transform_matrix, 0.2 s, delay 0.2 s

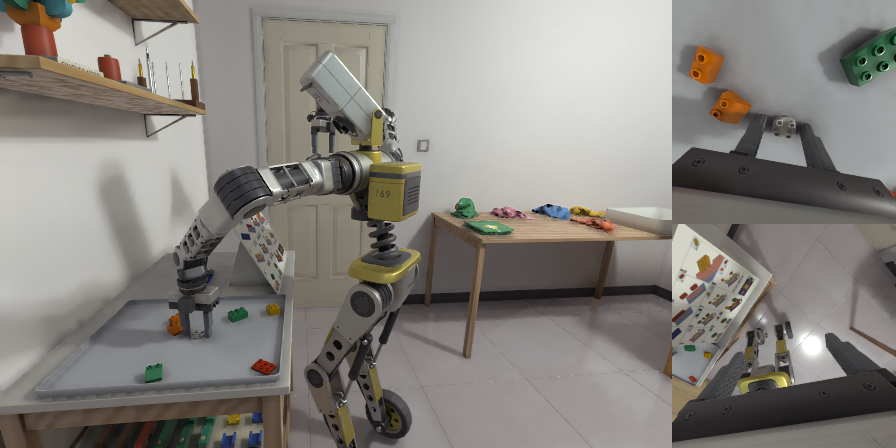R 345 -205 466, 0 0 -100, 0 -100 0, 110. L 251 500 18, 0 0 -100, -89 -45 0, 48. Base. Camera -447 936 503, 52 -82 -25, -84 -54 1
right matrix: 1.000 0.001 0.000 0.345 0.001 -1.000 0.001 -0.205 0.000 -0.001 -1.000 0.466; gripper: 0.110
left matrix: 0.452 -0.892 -0.004 0.251 -0.892 -0.452 0.002 0.500 -0.004 0.003 -1.000 0.018; gripper: 0.048
base: 0.000 0.000 0.000

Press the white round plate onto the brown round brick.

left matrix: 0.447 -0.894 -0.004 0.251 -0.894 -0.447 0.002 0.500 -0.004 0.003 -1.000 0.018; gripper: 0.000
